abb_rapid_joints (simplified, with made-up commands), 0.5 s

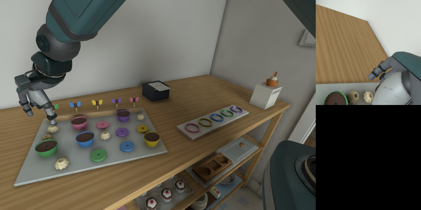R joints -4 39 91 13 0, 709 63 954, 0 0 -100, 100 7 0, 52, tips 15 1 125, 15 92 125, 6 44 74. Torso joints 636. Base. Camera 268 265 1213, 36 -81 -47, -90 -44 7
MoveAbsJ [-4.2,38.8,91.0,13.0,0.1], v10, fine, tool0;
g_MoveTo 51.8;
Set_thumb [15.3,1.2,124.5];
Set_index [14.8,92.4,125.1];
Set_middle [6.3,43.5,73.9];
Set_torso [636.3];
Set_base [0.0,0.0,0.0];

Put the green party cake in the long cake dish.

MoveAbsJ [-5.1,44.4,91.8,6.9,-0.1], v150, fine, tool0;
g_MoveTo 51.4;
Set_thumb [15.2,1.2,124.5];
Set_index [14.7,91.8,125.0];
Set_middle [6.3,43.5,74.7];
Set_base [0.1,0.0,0.0];
